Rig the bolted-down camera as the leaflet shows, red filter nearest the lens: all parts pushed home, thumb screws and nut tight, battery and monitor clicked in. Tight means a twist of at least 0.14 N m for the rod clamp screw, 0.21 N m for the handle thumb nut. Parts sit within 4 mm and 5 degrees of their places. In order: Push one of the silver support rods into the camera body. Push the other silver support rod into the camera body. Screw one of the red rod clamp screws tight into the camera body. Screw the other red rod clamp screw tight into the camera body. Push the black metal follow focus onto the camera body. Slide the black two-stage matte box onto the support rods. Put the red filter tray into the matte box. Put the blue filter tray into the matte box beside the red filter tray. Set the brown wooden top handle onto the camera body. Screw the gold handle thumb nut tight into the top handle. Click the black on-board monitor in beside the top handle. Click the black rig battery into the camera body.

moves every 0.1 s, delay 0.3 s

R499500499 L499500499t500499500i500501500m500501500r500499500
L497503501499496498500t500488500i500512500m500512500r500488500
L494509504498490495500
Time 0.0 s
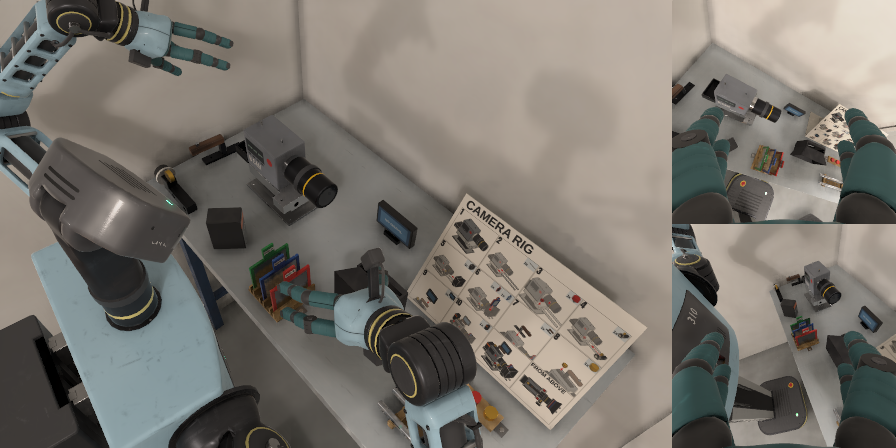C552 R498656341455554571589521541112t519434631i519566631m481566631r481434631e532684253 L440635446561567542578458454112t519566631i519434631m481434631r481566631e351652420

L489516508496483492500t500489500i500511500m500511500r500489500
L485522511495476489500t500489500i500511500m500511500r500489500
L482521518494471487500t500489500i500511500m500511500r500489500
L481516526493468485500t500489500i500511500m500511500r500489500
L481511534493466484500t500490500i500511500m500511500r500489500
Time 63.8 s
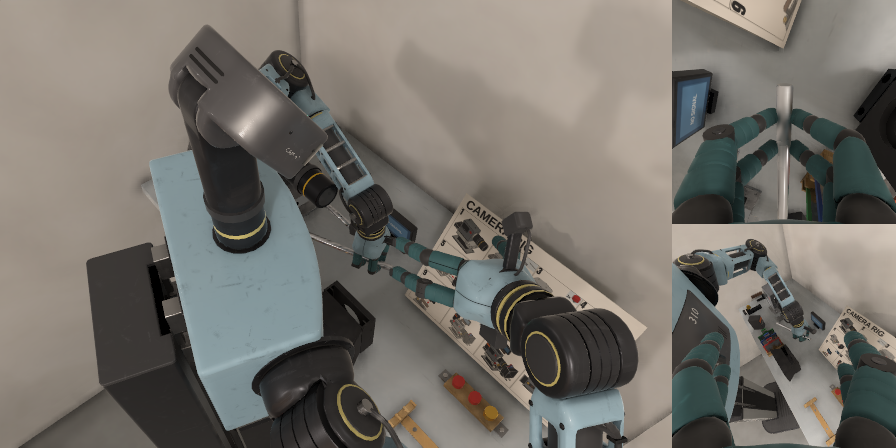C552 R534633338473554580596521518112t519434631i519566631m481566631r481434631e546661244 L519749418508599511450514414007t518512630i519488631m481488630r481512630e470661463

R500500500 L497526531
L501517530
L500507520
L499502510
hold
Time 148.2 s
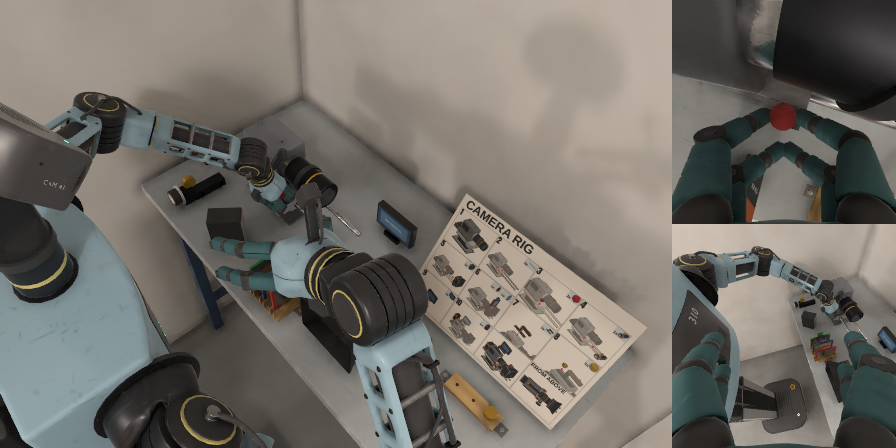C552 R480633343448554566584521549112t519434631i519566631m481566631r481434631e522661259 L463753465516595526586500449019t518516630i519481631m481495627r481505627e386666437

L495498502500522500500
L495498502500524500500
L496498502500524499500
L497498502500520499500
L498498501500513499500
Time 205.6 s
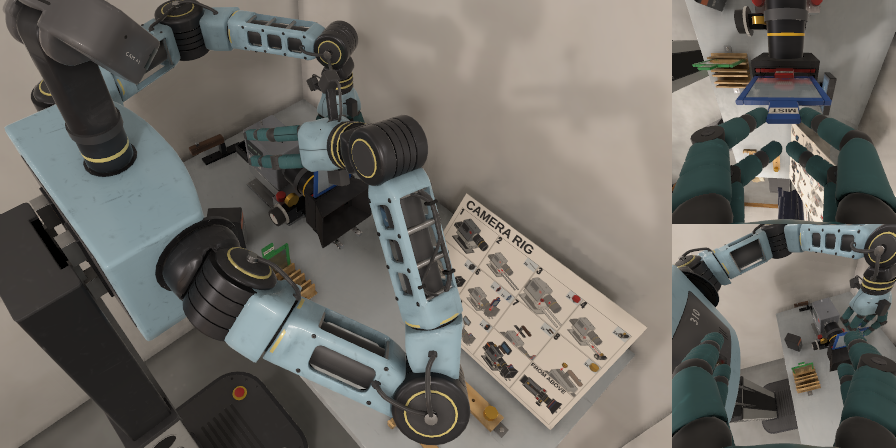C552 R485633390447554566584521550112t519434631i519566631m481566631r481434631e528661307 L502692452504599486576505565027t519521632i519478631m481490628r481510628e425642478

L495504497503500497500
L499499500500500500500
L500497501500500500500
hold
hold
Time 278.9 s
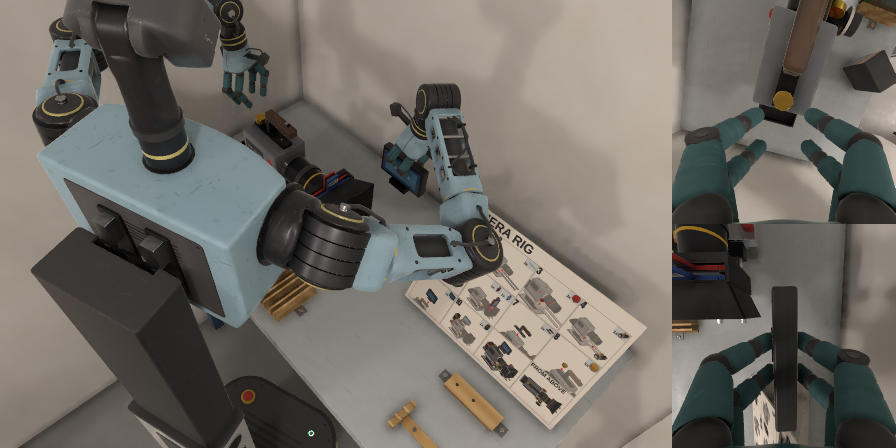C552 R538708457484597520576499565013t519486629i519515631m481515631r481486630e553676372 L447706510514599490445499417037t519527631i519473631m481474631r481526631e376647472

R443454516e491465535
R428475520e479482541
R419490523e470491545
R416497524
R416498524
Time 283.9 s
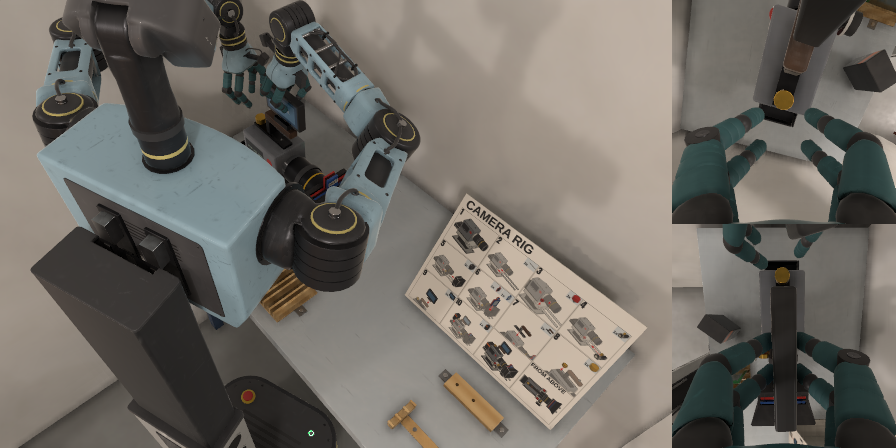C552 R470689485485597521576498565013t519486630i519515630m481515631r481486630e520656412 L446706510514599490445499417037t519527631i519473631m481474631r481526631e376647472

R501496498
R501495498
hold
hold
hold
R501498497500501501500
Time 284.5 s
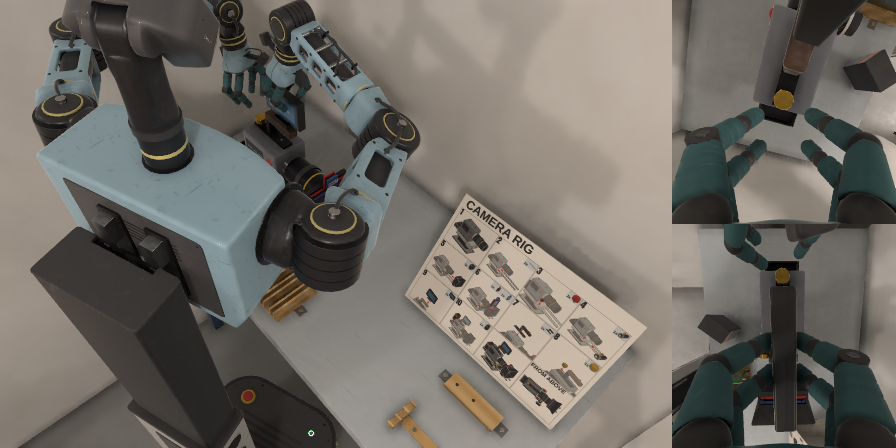C552 R470688485485597521576498565013t518485630i519515630m481515630r481486630e520655412 L446706510514599490445500417037t519527631i519473631m481474631r481526631e376647472

R501497497
hold
hold
hold
R501499498
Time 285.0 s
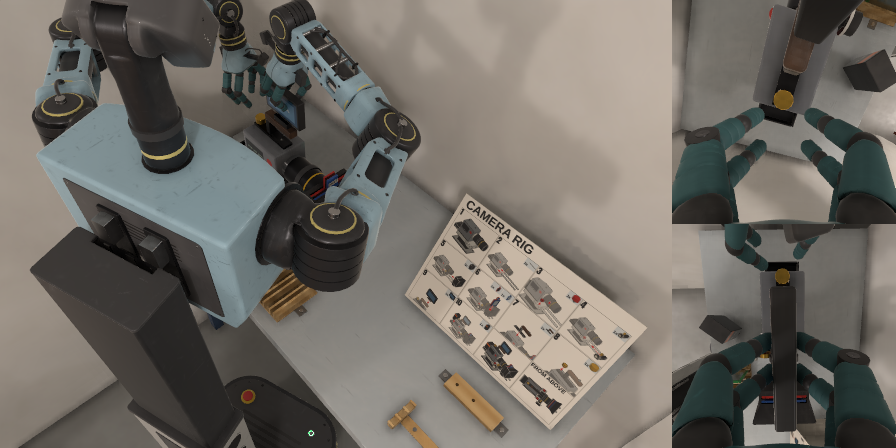C552 R471687485484597521576498565013t518485630i519515630m481515630r481486630e521655412 L446706510514599490445500417037t519527631i519473631m481474631r481526631e376647472

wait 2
R501500498
R501501497
R501503497
R501505497
R501506498
R500505499
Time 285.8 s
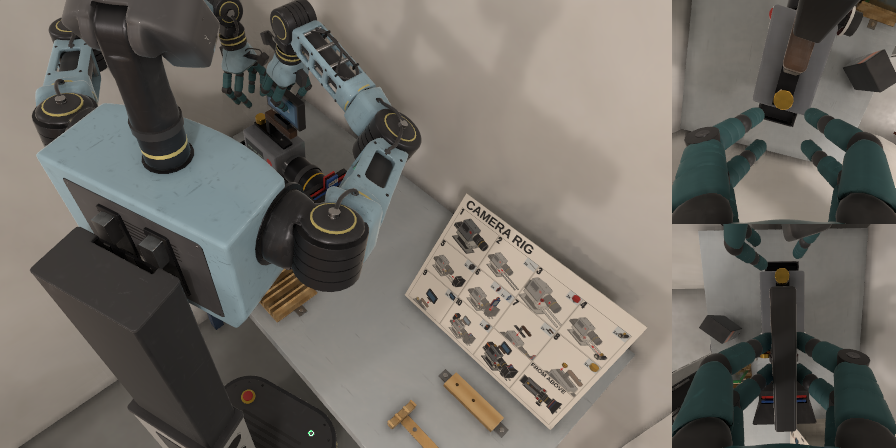C552 R471688485484597521576499565013t518485630i519515630m481515630r481486630e521655412 L446706510514599490445500417037t519527631i519473631m481474631r481526631e376647472

R500504499
R499502499
hold
hold
hold
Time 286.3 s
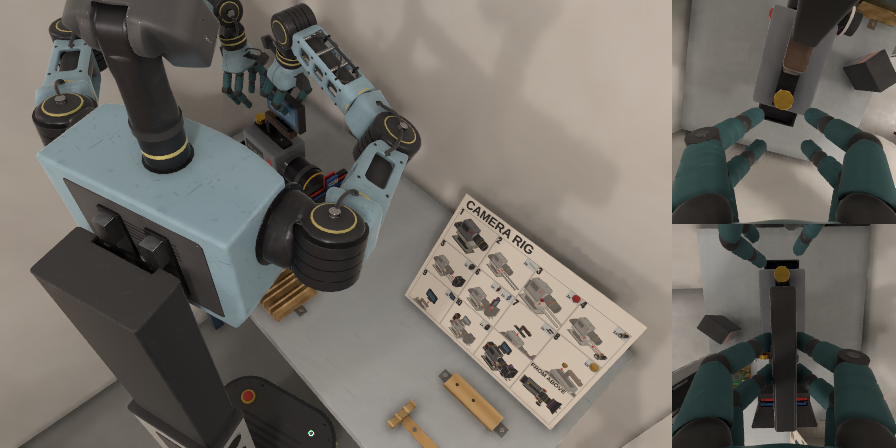C552 R471690485484597521576499565013t518485630i519515630m481515630r481486630e521657411 L446706510514599490445500417037t519527631i519473631m481474631r481526631e376647472

R501500498500500501500
R501502498
R501505498
R500507498
R500508498
R500510498
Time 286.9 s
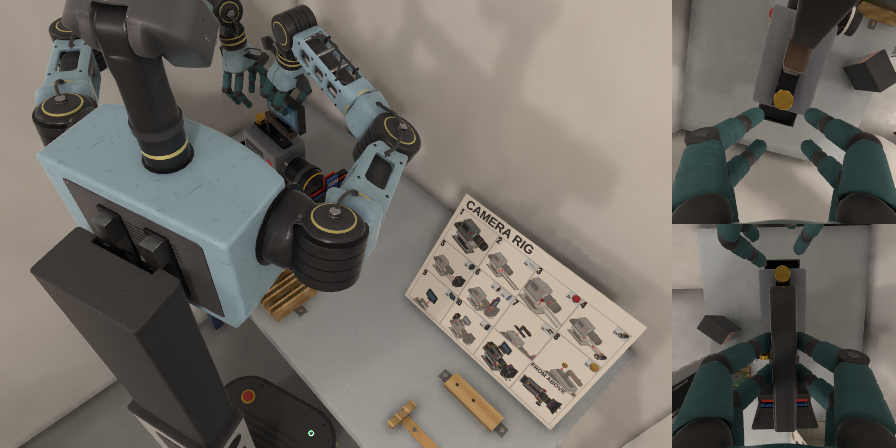C552 R471691485484596521576499565013t518485630i519515630m481515630r481486630e521657411 L446706510514599490445500417037t519527631i519473631m481474631r481526631e376647472

hold
Rt500526485i500462474m500462474
R500505498
R500501498
R500498498
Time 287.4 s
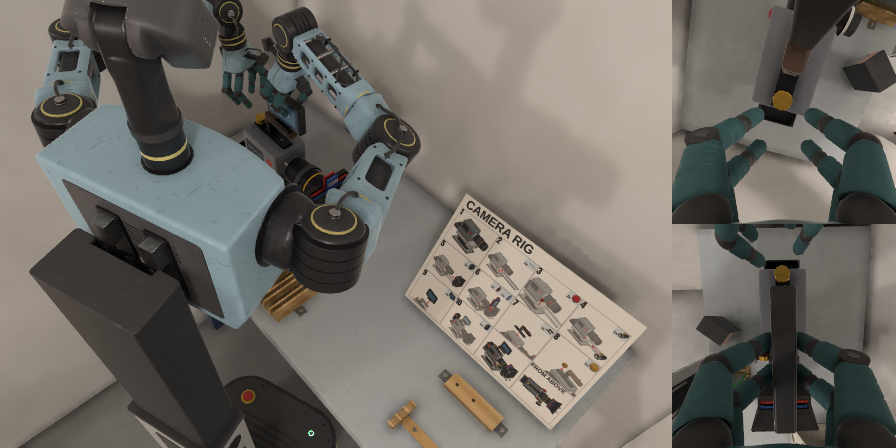C552 R471692485484596521576499564013t519485630i519515630m481515630r481486630e521658411 L446706510514599490445500417037t519527631i519473631m481474631r481526631e376647472

R500495498
hold
hold
hold
R500497498t500514494i500478490m500478490r500521490
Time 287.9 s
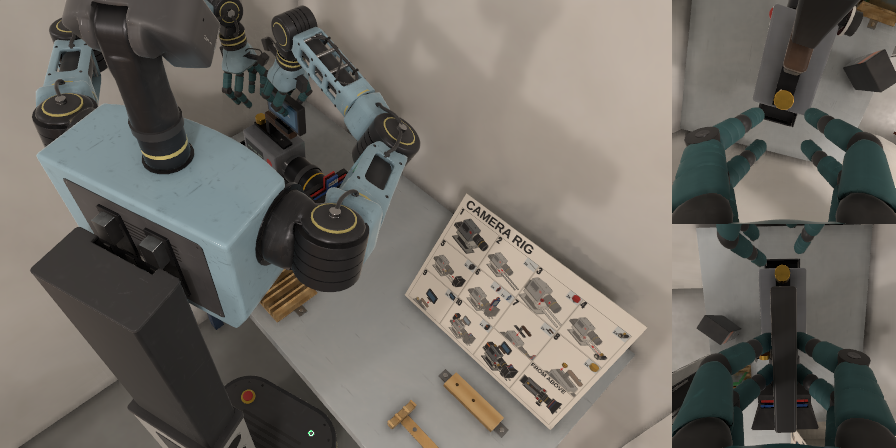C552 R471691485484597520576499565013t518486629i519515630m481515630r481486630e521657411 L446706511514599490445499417037t519527631i519473631m481474631r481526631e376647472

Rt500499500i500499500m500499500r500499500
R500498498t500498500i500502500m500502500r500498500
R500498498500500500500t500496500i500504500m500504500r500496500
Rt500491500i500509500m500509500r500491500
Rt500490501i500511500m500510500r500489500
R501500498i500508500m500507500r500492500
Ri500504500
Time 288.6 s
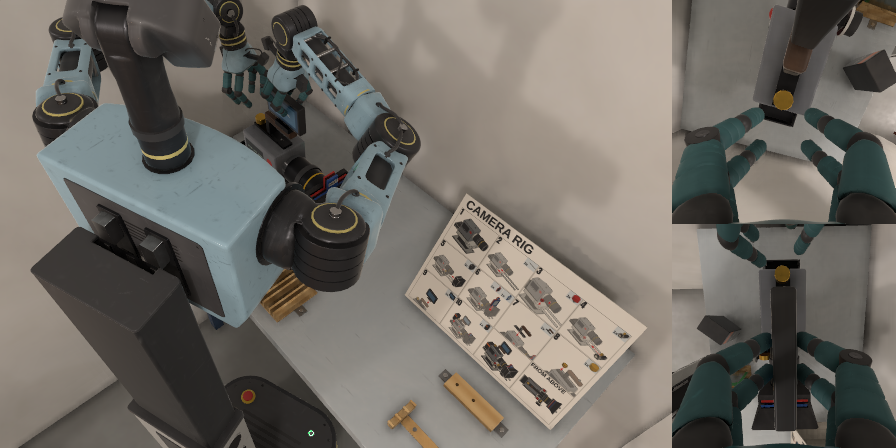C552 R471691485484596521576499565019t518483630i519518631m481518631r481483630e521657411 L446706510514599490445500417037t519527631i519473631m481474631r481526631e375647472

hold
R501498498
R502491496
R503481494
R505471492
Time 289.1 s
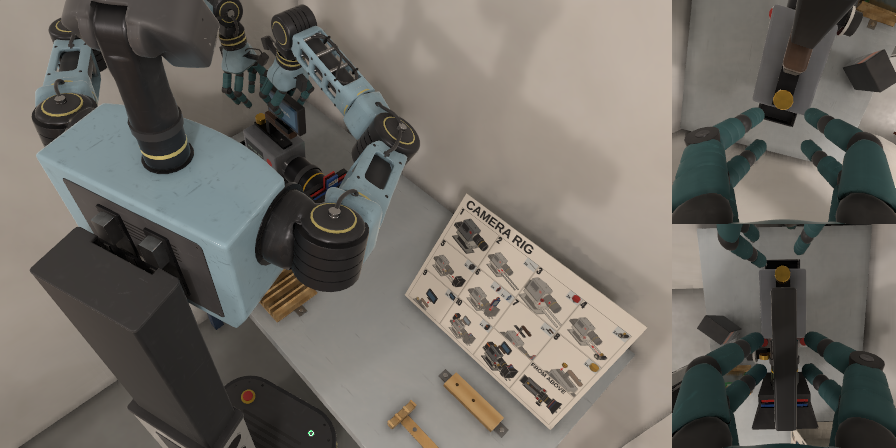C552 R471691485484597520576499565038t518473631i519527631m481527631r481474631e520657411 L446706510514599490445500417037t519527631i519473631m481474631r481526631e376647472

R506465491
R507465491
R506470491
R504480493
hold
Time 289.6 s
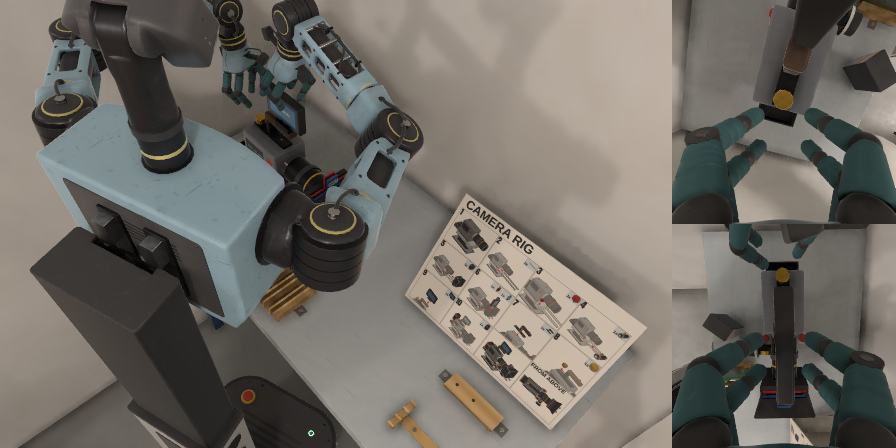C552 R472684484484596521576499565038t518473631i519527631m481527631r481473631e522654411 L446706510514599490445500417037t519527631i519473631m481474631r481526631e376647472

hold
hold
hold
R500499498 L499495493499494501500t500512500i500488500m500487500r500513500
L497490487499487503500t500524500i500476500m500475500r500525500
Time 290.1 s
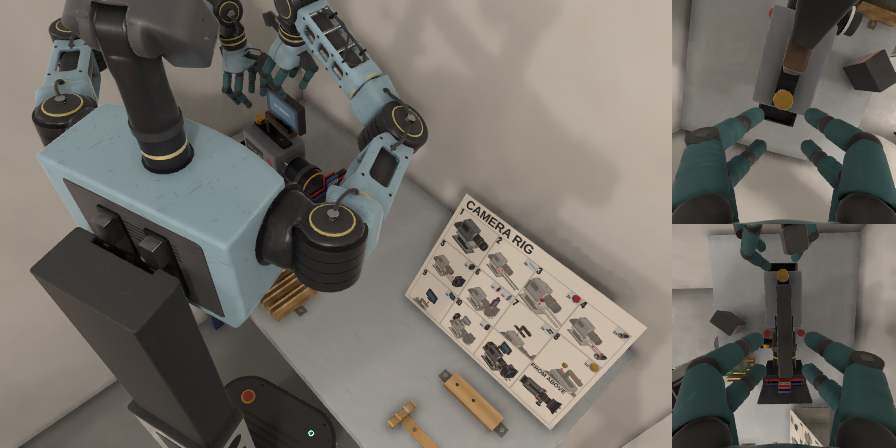C552 R473675481484597520576499565038t518473631i519527631m481527631r481473631e523651412 L446706510514599490445500417037t519527631i519473631m481474631r481526631e376647472

L495484480498478505500t500530500i500469500m500469500r500532500
L493481475497472506500r500524500
L492479472496467507500
L491480470495465508500
L492484470495464508500
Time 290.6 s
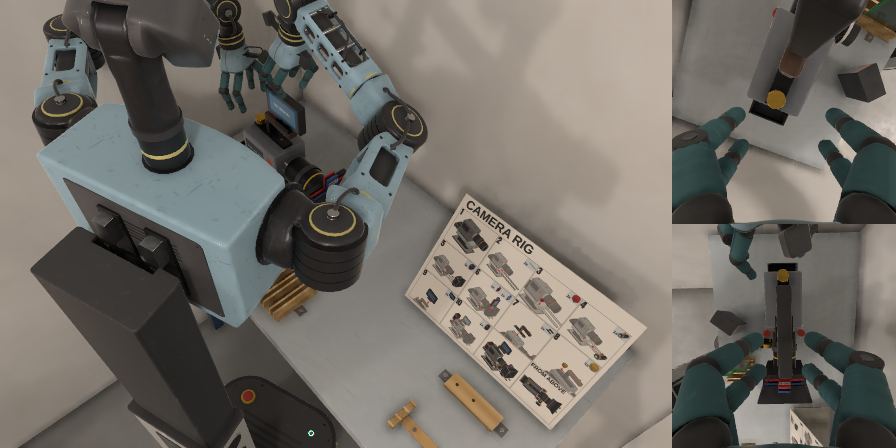C552 R473675481484597520576499565038t518473631i519527631m481527631r481473631e523651412 L445702507512599491460497409085t519552631i519450632m481450632r481550632e374646471

L492489470495464508500
L491494469495464508500m500499500
L491497469495463508500
L491498469495463508500
L491499469495463508500e492497497
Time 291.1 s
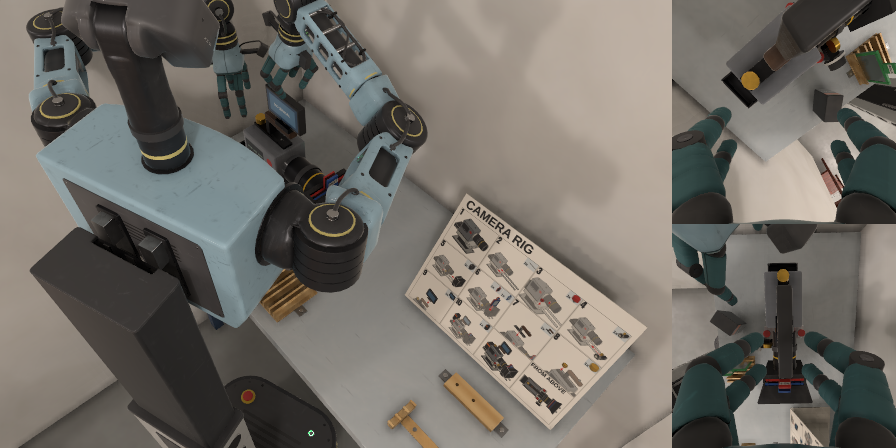C552 R473675481484597520576499565038t518473631i519527631m481527631r481473631e523651412 L441696495507599490510489401101t519558631i519441631m481442631r481559631e368643469

Re499498501 L491499469495464508500e493496496
L491500470495464508500
L491503470495464508500
L491509470495463508500
L491524469495463509500
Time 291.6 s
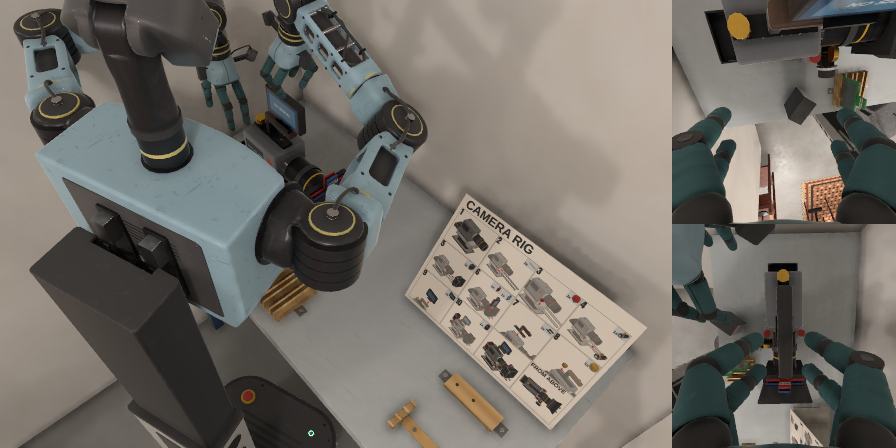C552 R473675481484597520576499565038t518473631i519527631m481527631r481473631e523651412 L437696482502599485560487421101t519559631i519441631m481441631r481559631e364642467

L491541469495464508500
L491559469495464508500
L491570470495465508500
L491575471496468507500e500520498
L492573473497473506500
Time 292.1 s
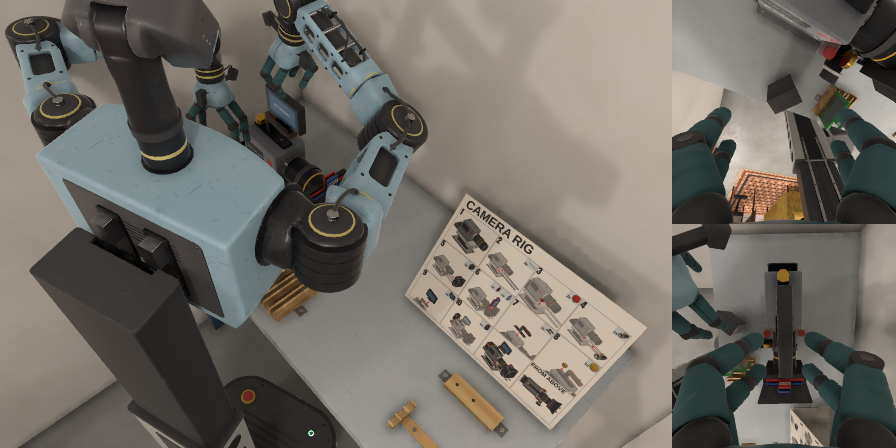C552 R473675481484597520576499565038t518473631i519527631m481527631r481473631e523651412 L433705470500598479593492464101t519559631i519441631m481441631r481559631e359644465

L495564477499481504500
L497552481
L499533488
hold
hold
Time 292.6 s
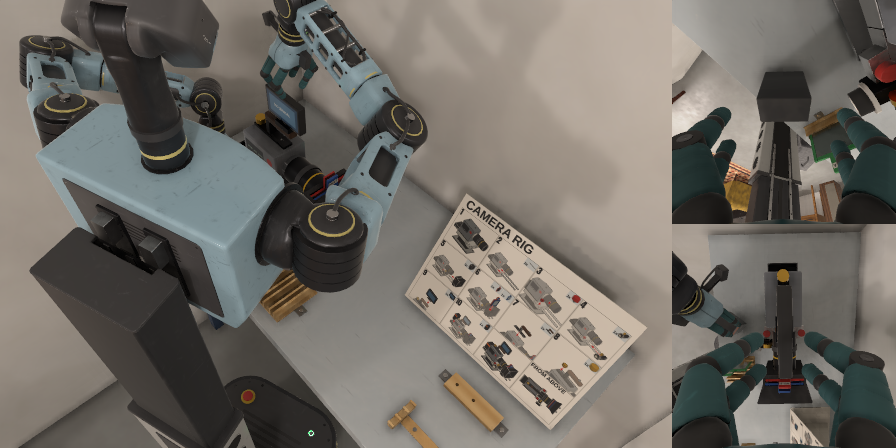C552 R473675481484597520576499565038t518473631i519527631m481527631r481473631e523651412 L430735460500596474600500503101t519559631i519441631m481441631r481559631e359653464

hold
hold
hold
hold
L501499498
L502499498
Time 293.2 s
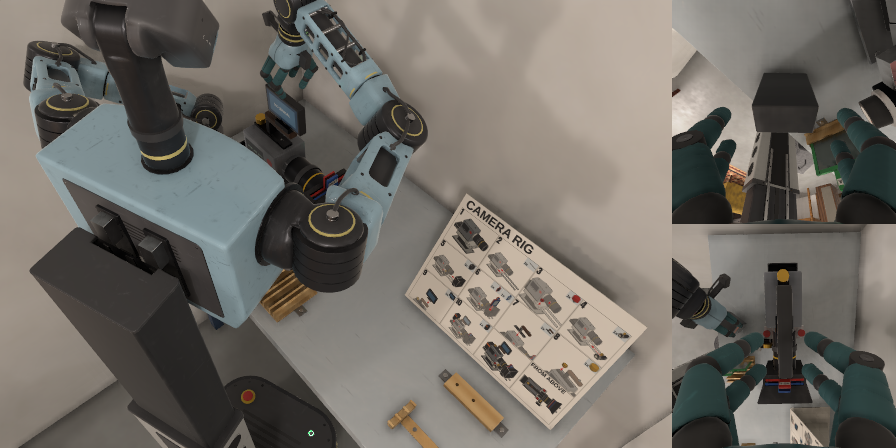C552 R473675481484597520576499565038t518473631i519527631m481527631r481473631e523651412 L430741458501597474600500505101t519559631i519441631m481441631r481559631e361656464

hold
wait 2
L500512496
L500525493499500499500
L500533490
L501533490
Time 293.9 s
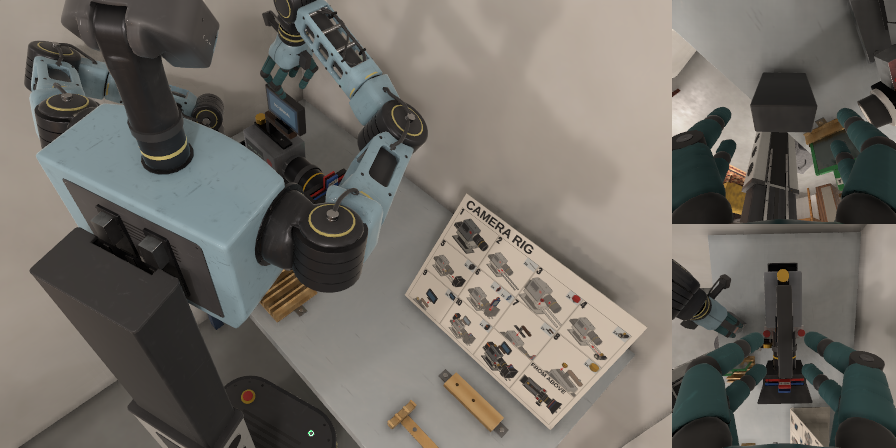C552 R473675481484597520576499565038t518473631i519527631m481527631r481473631e523651412 L431741458501597474600500505101t519559631i519441631m481441631r481559631e361656464

L501528490
L501521492501500500500
L500512495
L500505497
hold
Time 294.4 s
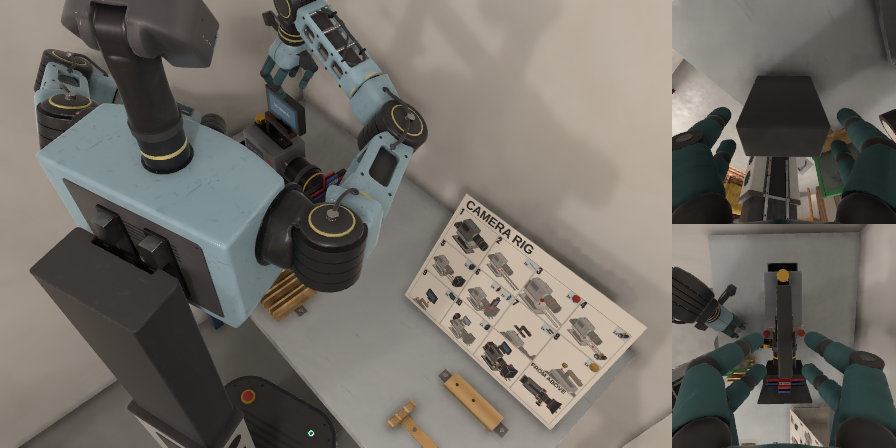C552 R473675481484597520576499565038t518473631i519527631m481527631r481473631e523651412 L431752455501596473600500505101t519559631i519441631m481441631r481559631e364661465

hold
hold
Lt500487500i500511500m500512500r500489500
hold
Lt500488500i500511500m500512500r500489500
Lt500499500i500510500m500511500r500490500
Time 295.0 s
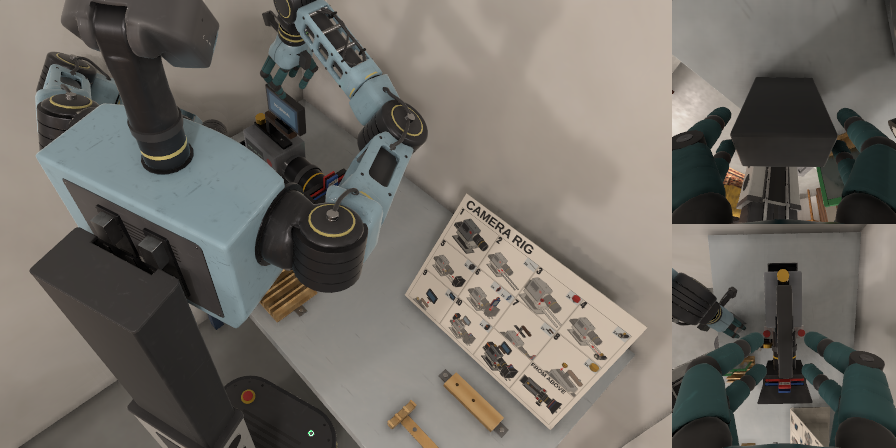C552 R473675481484597520576499565038t518473631i519527631m481527631r481473631e523651412 L431756454501596474600500505101t519558631i519441631m481441631r481559631e365662465

Lt500493501m500509501
Lt500480499i500527499m500528499r500474499
Lt500467495i500545492m500546491r500455492
Lt500464494i500550489m500551488r500450489
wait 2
L500489499
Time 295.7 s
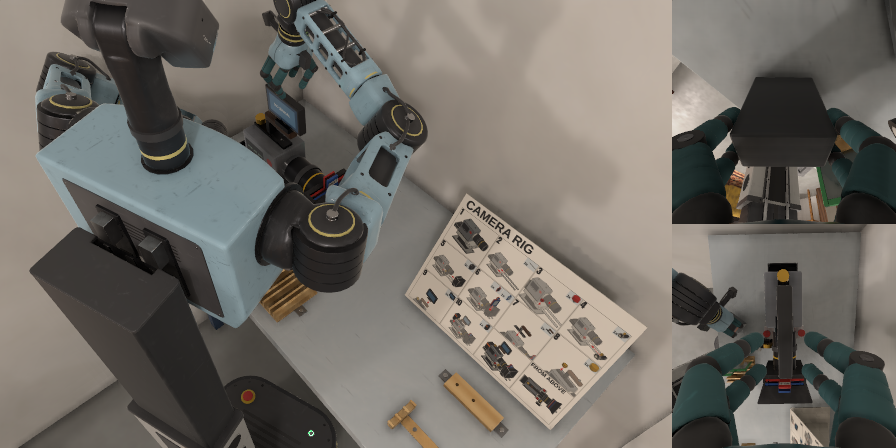C552 R473675481484597520576499565038t518473631i519527631m481527631r481473631e523651412 L431756454501596474600500505078t519546631i519452631m481452631r481547632e365662465

L500477499
L501459502500499500500
L502444505500498500500
L503431509500497500500e485473498
L503422513500496500500e486472497
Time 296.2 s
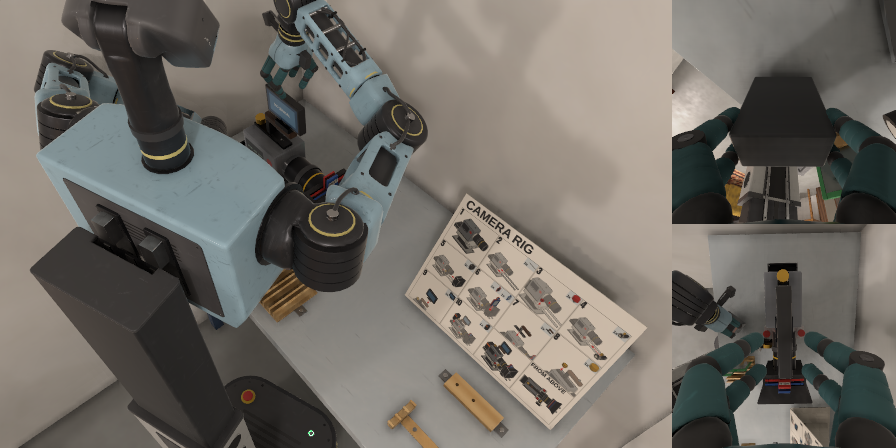C552 R473675482484597520576499565038t518473631i519527631m481527631r481473631e523651412 L431752454501596474600500505077t519546631i519452631m481452631r481546632e364661464

L503418515500495500500e488470497
L503417516500495501500
L503416516500495501500
L504416516499495500500
L505418522499494500500
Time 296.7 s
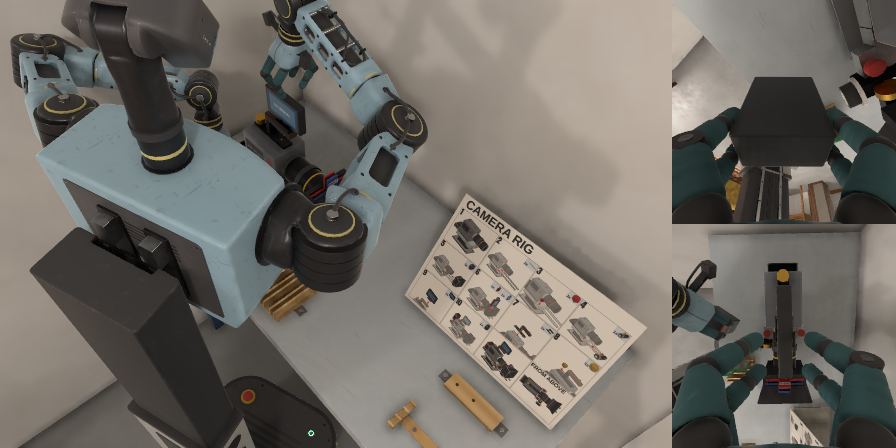C552 R473675481484597520576499565038t518473631i519527631m481527631r481473631e523651412 L431723459503597474599499510077t519546631i519452631m481452631r481546632e357651463

L506425530499491500500
L508443547500486500500
L510464563500481500500
L511482575500478500500e528492515
L512492580500477500500
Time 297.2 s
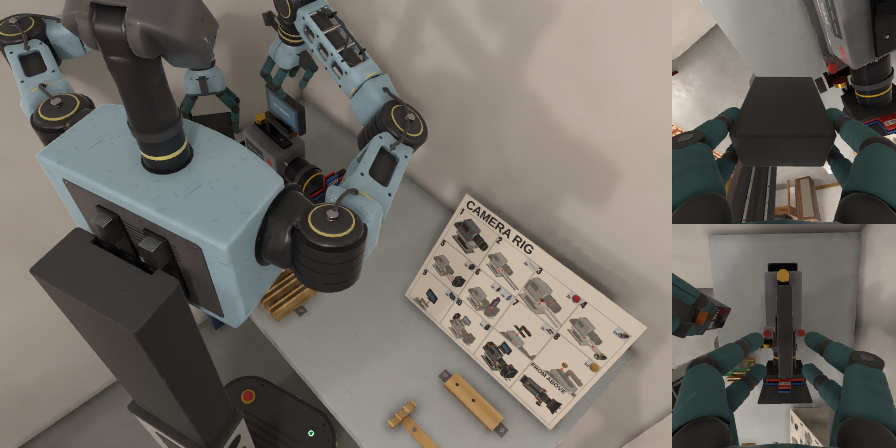C552 R473675481484597520576499565038t518473631i519527631m481527631r481473631e523651412 L433690469506597474598500520077t519546631i519452631m481452631r481546632e356642463

L512497582501476500500
L512503579501476500500
L510520569502478500500
L508539555502483500500
L505559534502489500500
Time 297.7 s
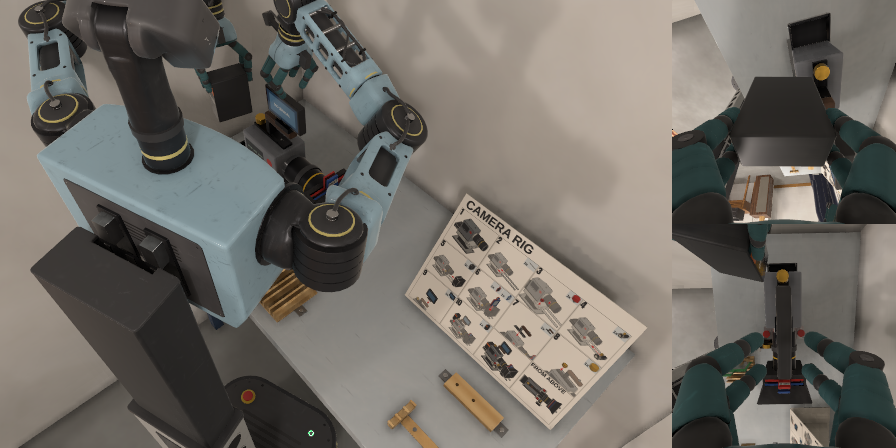C552 R473675482484597520576499565038t518473631i519527631m481527631r481473631e523651412 L438684501513596476587501549077t519546631i519452631m481452631r481546632e367639469

L503571516
L502573502
L503566495
L504553492
L505539491
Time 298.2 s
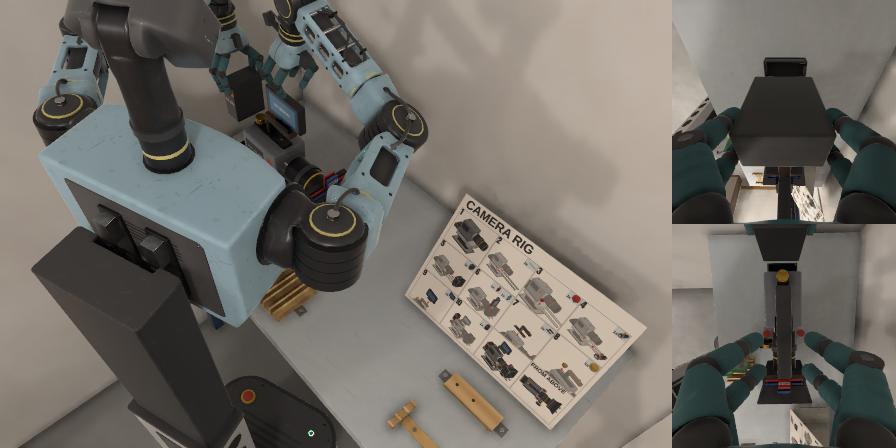C552 R473675482484597520576499565038t518473631i519527631m481527631r481473631e523651412 L441705520518596478576501565077t519546631i519452631m481452631r481546632e380645473

L504523493
hold
hold
hold
hold
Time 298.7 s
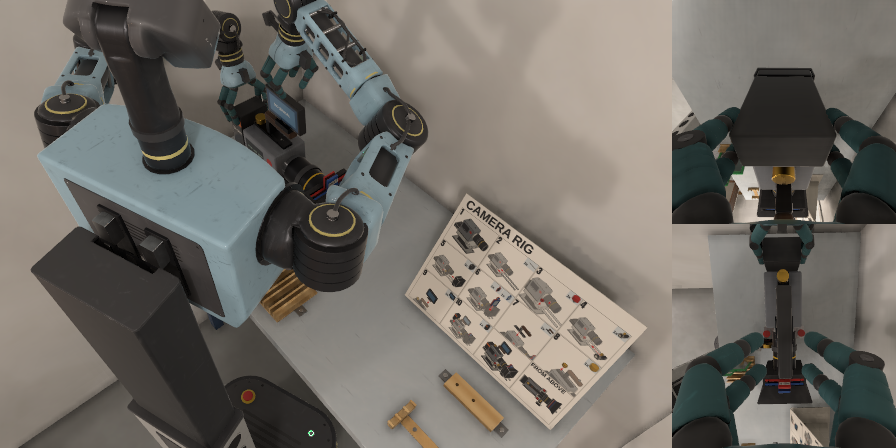C552 R473675482484597520576499565038t518473631i519527631m481527631r481473631e523651412 L442724518518596479576500565077t519546631i519452631m481452631r481546632e383654473

hold
hold
hold
L500497497
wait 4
L502497497499499502500
L505498496498499503500
L507498496497499504500
L508498497496500504500
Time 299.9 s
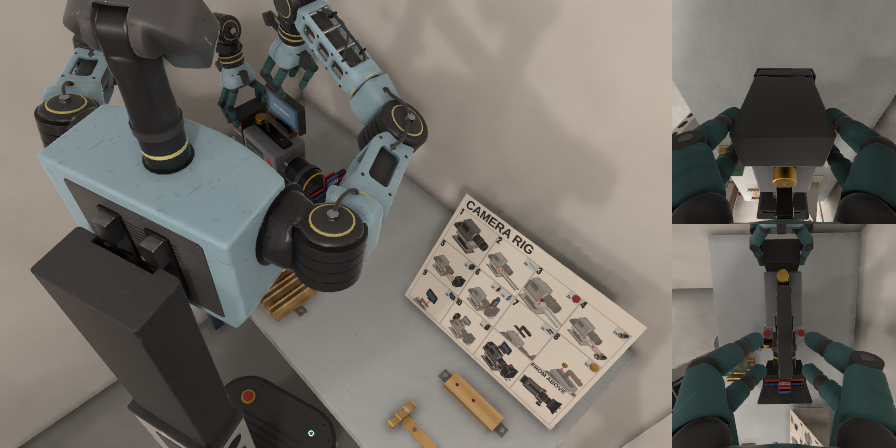C552 R473675482484597520576499565038t518473631i519527631m481527631r481473631e523651412 L442725518518596480576500565077t519546631i519452631m481452631r481546632e382654472

L507498498496500505500
L505500498
L503502498
L503502498
L504501499
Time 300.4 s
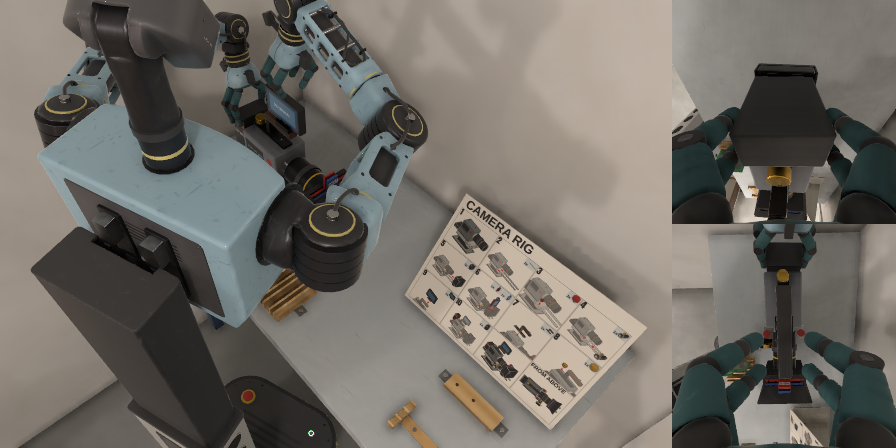C552 R473675482484597520576499565038t518473631i519527631m481527631r481473631e523651412 L445725517513596475575507566077t519546631i519452631m481452631r481546632e389655473

L503499499
L502499498502500498500
L499499496503500497500
L497500494504500495500
L496501494504499495500
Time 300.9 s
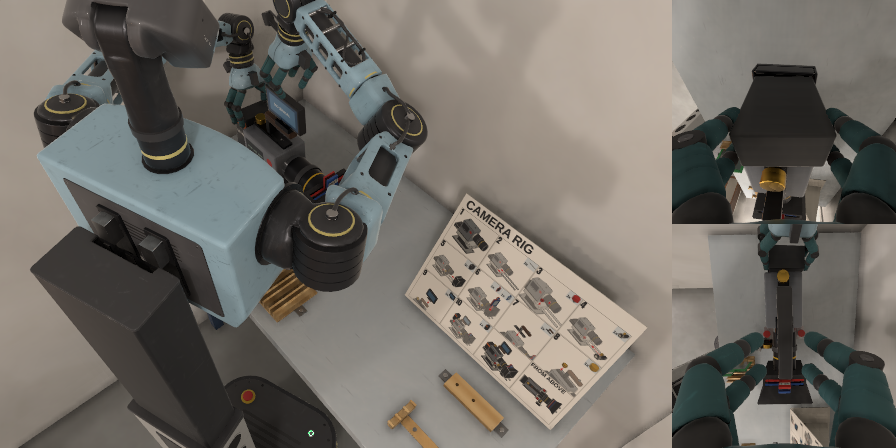C552 R473675482484597520576499565038t518473631i519527631m481527631r481473631e523651412 L446727518511596474575509565077t519546631i519452631m481452631r481546632e393655473

L497503494504499495500
L498503495
L498504496
L499504496501500499500i500551488r500453488e502500501
L499503497
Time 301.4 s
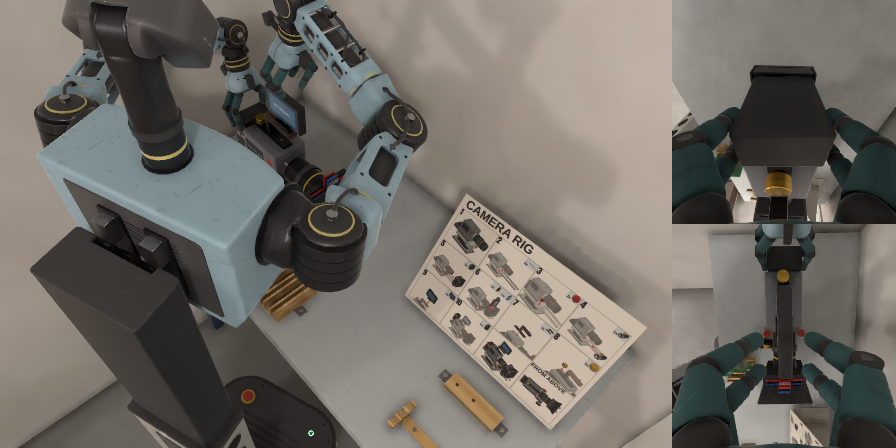C552 R473675482484597520576499565038t518473631i519527631m481527631r481473631e523651412 L445728517516596478575502566077t519546631i519452631m481452631r481546632e386656473

hold
L499499497
hold
hold
hold
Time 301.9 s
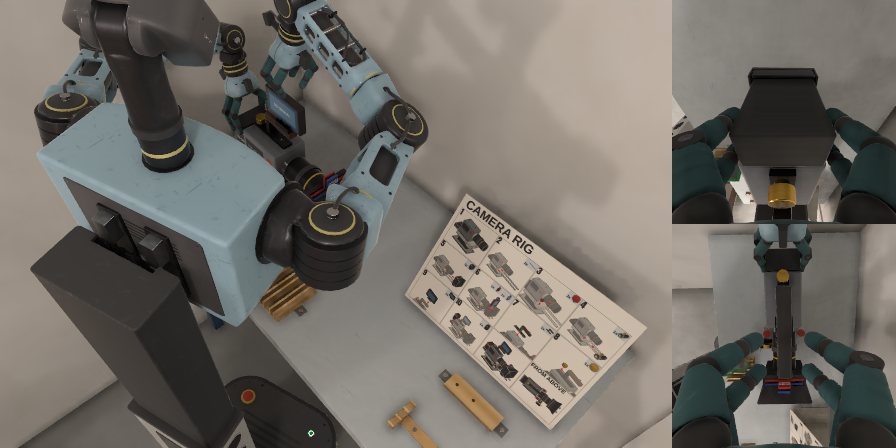C552 R473675482484597520576499565038t518473631i519527631m481527631r481473631e523651411 L444730516518596480576500566077t519546631i519452631m481452631r481546632e384656472

L500499498
L500502498
L500505498
L500507498
L500508498
L500510498
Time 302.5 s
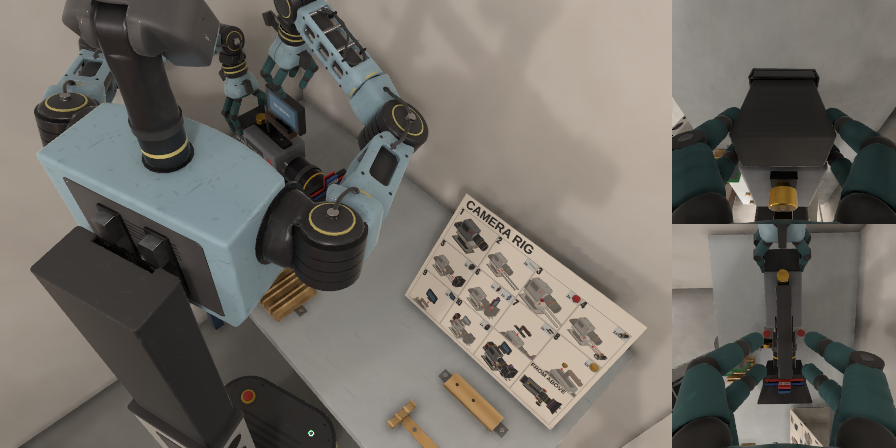C552 R473675482484597520576499565038t518473631i519527631m481527631r481473631e523651411 L444731516518596480575500566077t519546631i519452631m481452631r481546632e384656472

hold
hold
L500504497
L500500497
L500497497
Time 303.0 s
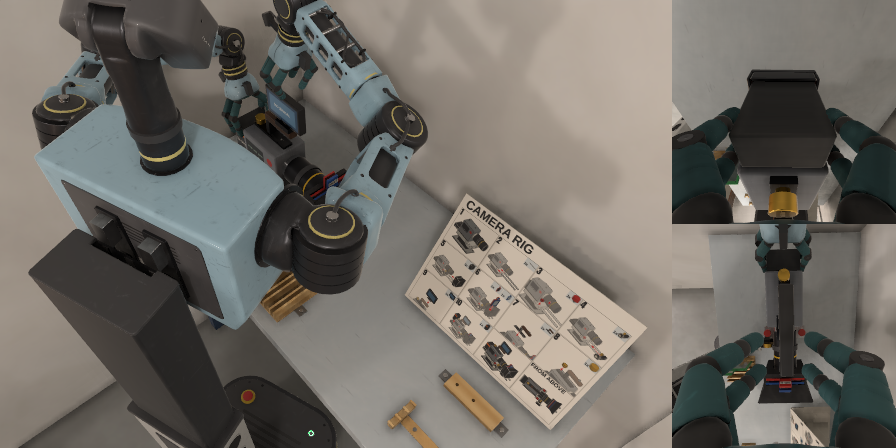C552 R473675481484597520576499565038t518473631i519527631m481527631r481473631e523650412 L444732517518596480575499566077t519546631i519452631m481452631r481546632e386657472

L500494497
hold
L500494497
hold
hold
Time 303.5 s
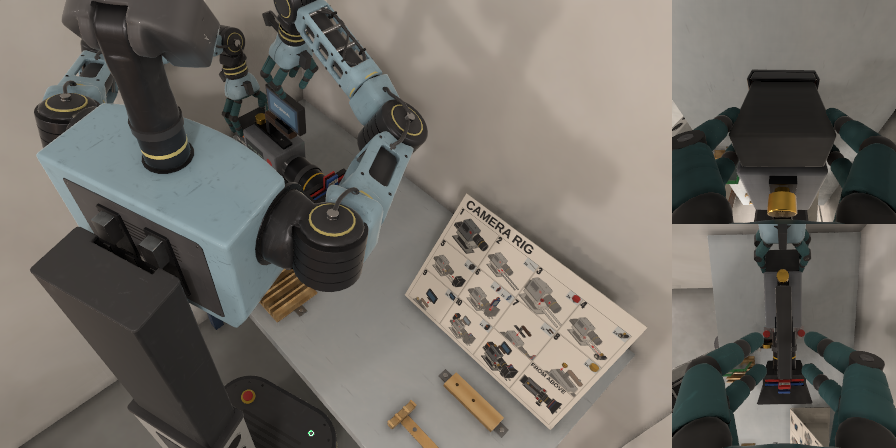C552 R473675482484597520576499565038t518473631i519527631m481527631r481473631e523651412 L444732517518596480575500566077t519546631i519452631m481452631r481546632e385657472

L500496497t500483499i500527498m500527498r500474498
L500497497t499500500i500499500m500499500r500499500
Lt500502500i500498500m500498500r500502500
Lt500504500i500496500m500496500r500504500
Lt500510500i500491500m500491500r500509500
Lt500511500i500490500m500491500r500510500
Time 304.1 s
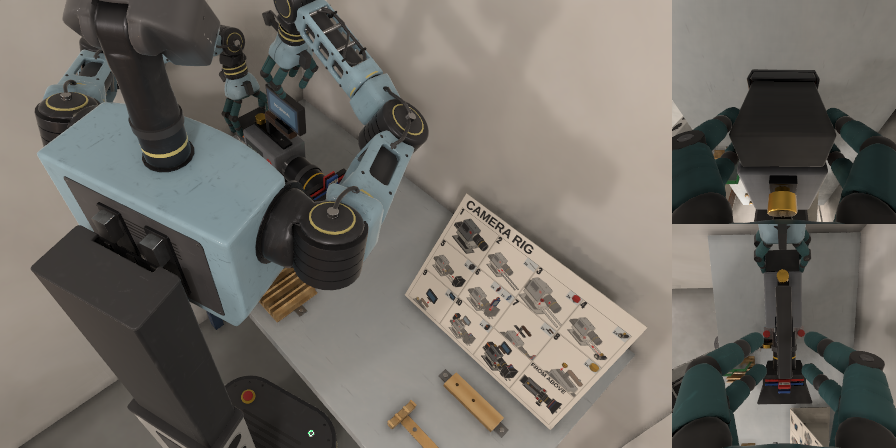C552 R473675482484597520576499565038t518473631i519527631m481527631r481473631e523651411 L444732517518596480575500566080t519547631i519450631m481451631r481547632e384656472

Lt500507500i500496500m500495500r500506499
Lt500501500m500499500
Lm500501500
Lm500501500
L500500498
